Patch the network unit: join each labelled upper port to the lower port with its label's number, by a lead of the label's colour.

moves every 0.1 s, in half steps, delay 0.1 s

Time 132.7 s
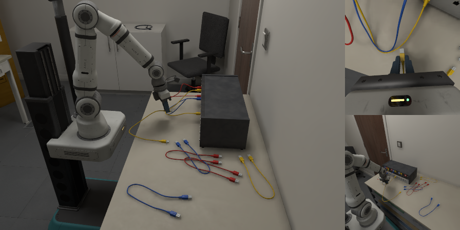C531 R492674554521598505531499405012e412554537

R597498555504550474500
R605516534505542470500
R607526516503532471500
R594524502501522476500
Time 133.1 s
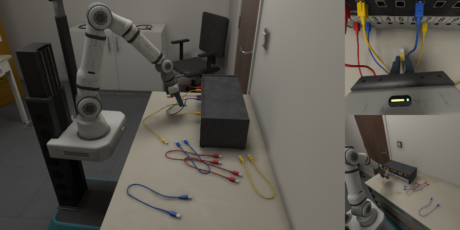C531 R512675565539592498497499400012e423556543

R571514494501512487500
R544504492
R520500491
hold
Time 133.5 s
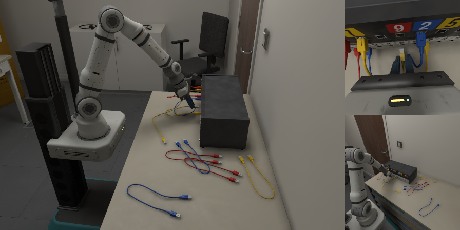C531 R525677565547588495490500401012e434560547

hold
hold
R500502500
hold
hold
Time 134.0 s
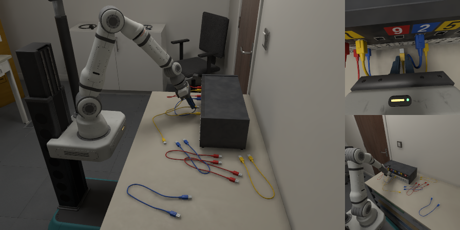C531 R526677564547588495490500401012e435560547

hold
R504500498
R513500499499500498500
R521500498
R521500498
